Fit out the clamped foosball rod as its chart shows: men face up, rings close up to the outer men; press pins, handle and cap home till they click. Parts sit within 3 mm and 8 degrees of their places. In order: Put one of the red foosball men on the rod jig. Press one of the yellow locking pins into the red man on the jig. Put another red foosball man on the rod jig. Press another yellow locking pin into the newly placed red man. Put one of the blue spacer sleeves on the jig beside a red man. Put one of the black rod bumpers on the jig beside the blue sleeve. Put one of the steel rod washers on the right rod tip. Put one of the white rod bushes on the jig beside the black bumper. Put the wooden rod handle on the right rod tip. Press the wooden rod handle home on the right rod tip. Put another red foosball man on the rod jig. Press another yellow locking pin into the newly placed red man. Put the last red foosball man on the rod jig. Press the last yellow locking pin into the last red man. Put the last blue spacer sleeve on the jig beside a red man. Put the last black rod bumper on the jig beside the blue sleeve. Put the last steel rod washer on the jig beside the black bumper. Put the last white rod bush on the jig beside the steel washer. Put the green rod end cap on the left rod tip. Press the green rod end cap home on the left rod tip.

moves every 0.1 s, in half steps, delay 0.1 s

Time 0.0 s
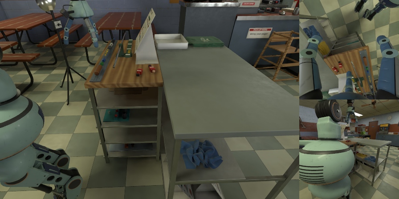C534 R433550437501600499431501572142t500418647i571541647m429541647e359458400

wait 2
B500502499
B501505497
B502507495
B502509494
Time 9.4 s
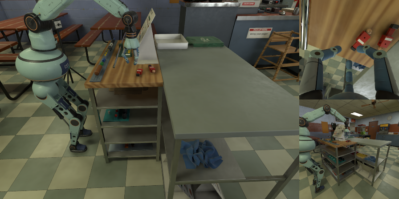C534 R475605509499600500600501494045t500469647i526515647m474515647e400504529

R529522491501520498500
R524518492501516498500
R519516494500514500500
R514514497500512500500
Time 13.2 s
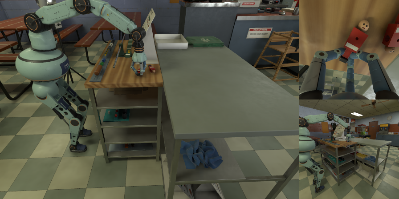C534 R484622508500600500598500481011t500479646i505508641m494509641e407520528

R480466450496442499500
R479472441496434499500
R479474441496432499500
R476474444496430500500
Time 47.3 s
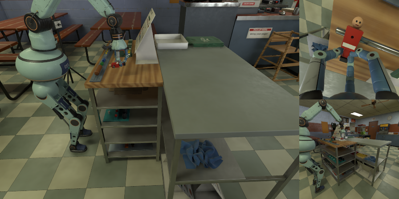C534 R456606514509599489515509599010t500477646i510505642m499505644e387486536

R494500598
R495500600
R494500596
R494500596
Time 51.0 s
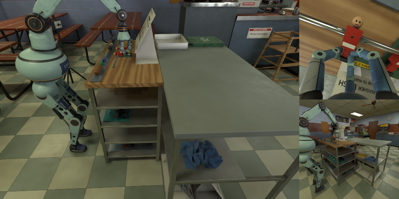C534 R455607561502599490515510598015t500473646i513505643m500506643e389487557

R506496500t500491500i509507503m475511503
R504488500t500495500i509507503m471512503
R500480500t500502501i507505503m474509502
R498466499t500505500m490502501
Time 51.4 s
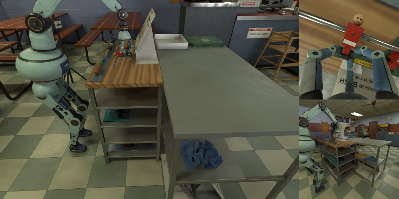C534 R456604561503599490515510598045t500466646i522513646m472517646e388486557

R490458503500502500500t500505500i498499501m504496501
R459472519502508501500t500508500m509495501
R427496537504512501500t500505500i496498500m510495500
R411506546504514500500t500505500i496498500m505498500
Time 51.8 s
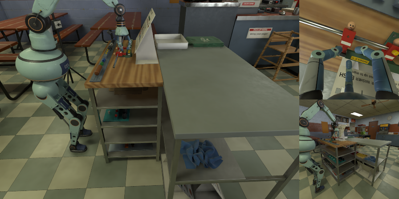C534 R447599566502600491520508598035t500475647i521512647m476513647e381480558

R407510549504516500500t500504500m505497500
R408512551506516502500t500503499i497498499m503498499
R413516557506516502500t500509496i488493494m512493494
R419522564506516502500t500503499i495497498m505497498
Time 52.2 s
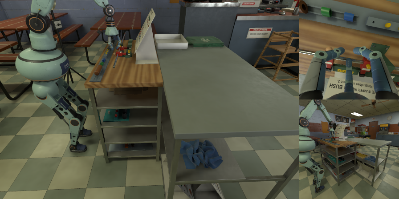C534 R427602577502600494532505595023t500480645i516509645m482510645e372473561

R426528568506516502500t500508497i490494495m511494495
R437534573506516502500t500495502i506503503m495503503
R448536572506516502500t500496502i507504503m495503503
R464530557506512502500
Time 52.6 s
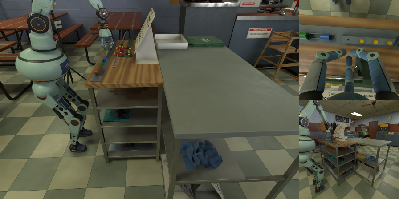C534 R413609593501600498543502590019t500480645i514508645m485509645e370474569

R477522540506508502500
R490512520
hold
R500500500
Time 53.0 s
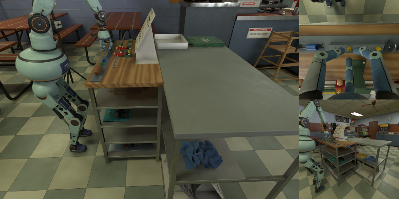C534 R409612599500600500546500589025t500479646i518510646m482510646e371475572

hold
hold
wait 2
R501516503
R501530503
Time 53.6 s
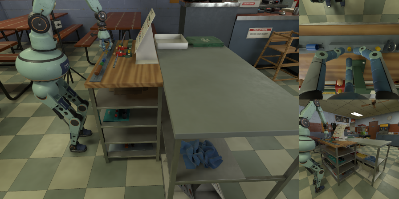C534 R409612599500600500546500589025t500479646i518510646m482510646e371475572

R502530501
R500524500
R500514500
hold
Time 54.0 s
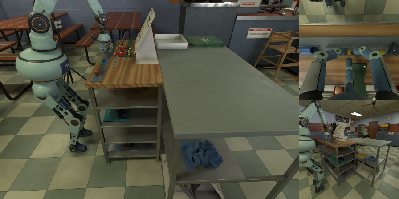C534 R410618599500600500546500589025t500479646i518510646m482510646e375479574

Rt500504500i497498500m504498500
hold
hold
Rt500504500i497498500m504498500
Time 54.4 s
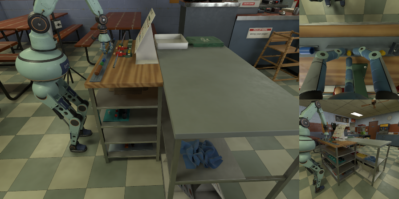C534 R410618599500600500546500589019t500482646i516509646m485509646e375479574

Ri497498501m504498501
Rt500503501i497498501m504498500
Rt500503501i497498501m505497500
Rt500504500i496498500m505497499
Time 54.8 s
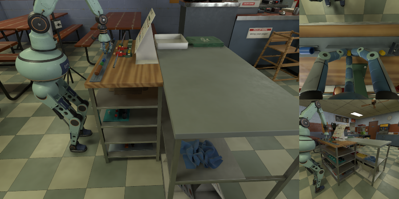C534 R410618599500600500546500589012t500486646i513507647m489507647e375479574

Rt500505500i495498500m503498500
Rt500503499i496498498m505497497
Rt500506497i492496495m509494494
Rt500509495i487493492m514492491
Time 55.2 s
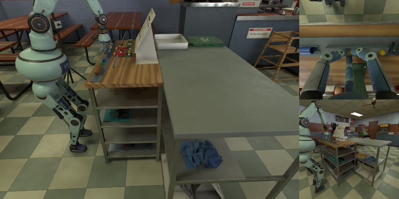C534 R410618599500600500546500589009t500488647i512507647m490506648e375479574

Rt500509495m514492491
hold
Rt500508496
hold
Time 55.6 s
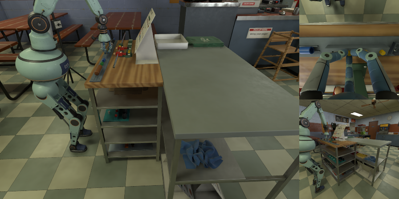C534 R410618599500600500546500589007t500488646i511506646m490506647e375479574

hold
R501480498
R505458491
R524446470
R540448449
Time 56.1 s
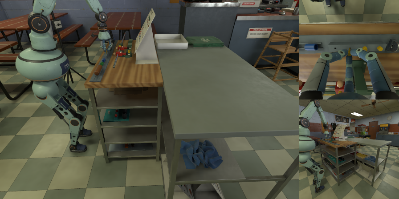C534 R412610596500600500546500589007t500488646i511506646m491505646e371475570

R551452438
R554454435
R554456435
R554456435
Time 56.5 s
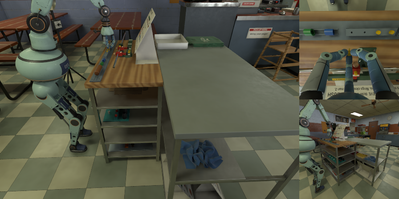C534 R424600582500600501546500589007t500488646i511506646m491505646e369472561

R557460434
R557466432
R555482431
R551496436i489492494
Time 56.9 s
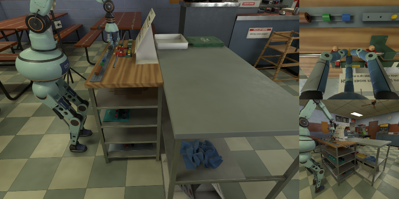C534 R436593567500600500546500589007t500488646i511506646m491505646e371472555

R542504450
R529508468
R514506484
hold
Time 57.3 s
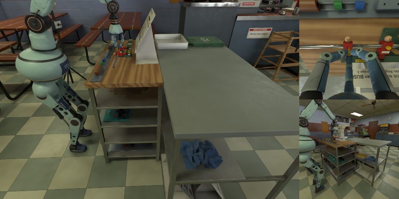C534 R442594559499600500546500589007t500488646i511506646m491505646e375475553

hold
hold
hold
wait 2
R501508498501500503500
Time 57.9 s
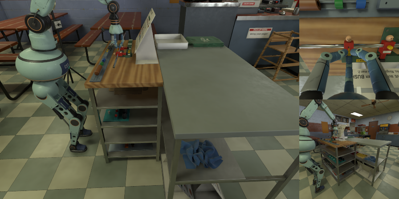C534 R443594559500600500546500589007t500488646i511506646m491505646e376475552

R503518497502500505500
R503520497i489493493m513494492
R500518500
R499516502
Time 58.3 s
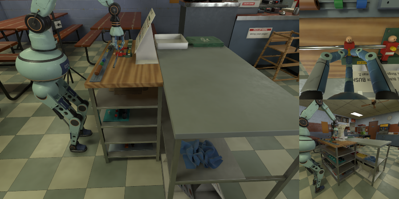C534 R443597558497600501546500589007t500488646i511506646m491505646e378477552

R500516500
R500512500
hold
hold
